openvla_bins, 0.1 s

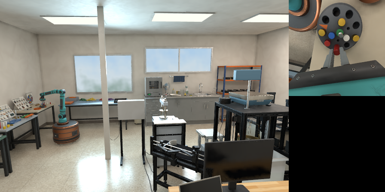R -2478 185 4152, 2 99 16, -78 12 -61, 19. Base. Camera 897, -1 -99 -16

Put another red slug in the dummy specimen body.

128 134 129 128 128 128 30 128 128 128
